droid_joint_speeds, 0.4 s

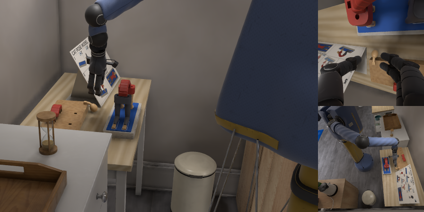R joints 99 17 -125 87 -67 -8 44, 884 -149 142, 23 -25 -94, -40 86 -33, 51, tips 0 -38 176, 15 36 178, -15 37 178. Torso joints 839. Base. Camera -240 1052 801, 50 -76 -41, -82 -57 6

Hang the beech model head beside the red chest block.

[-0.12, -0.04, 0.05, -0.23, 0.06, -0.02, -0.78, 0.66, 0.000, 0.000, 0.000, 0.000, 0.000, 0.000, 0.000, 0.000, 0.000, -0.008, 0.000, 0.000, 0.000]
